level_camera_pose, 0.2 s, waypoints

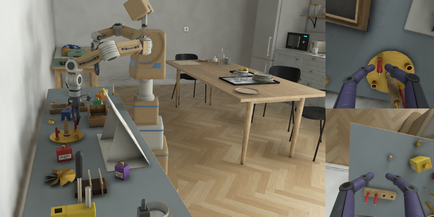R -539 498 2442, 0 100 0, 44 0 -90, 26, tips 0 -22 146, 0 21 146. L -462 582 1518, -2 100 0, 53 1 -84, 22, tips 0 20 145, 0 -19 147. Base. Camera 653, 1 31 95, 100 -3 0
R365625860500600500544500410026t500500500i500500500 L384646629498600500553501416022t500500500i500500500 B500500500

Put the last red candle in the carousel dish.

R365625860500600500544500410027 L384643630498600500553501416022t500500501
